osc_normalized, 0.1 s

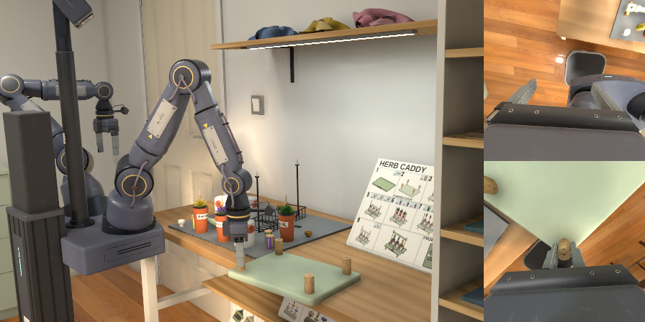R 214 -478 44, 0 0 -100, -66 -75 0, 23. L 221 269 288, 0 0 -100, 0 -100 0, 110. Base. Camera -698 -1543 564, 65 74 -17, 75 -66 -4

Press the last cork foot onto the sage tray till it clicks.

[0.000, 0.000, 0.000, 0.000, 0.000, 0.000, 1.00, 0.000, 0.000, 0.000, 0.000, 0.000, 0.000, -1.00, 0.000, 0.000, 0.000]
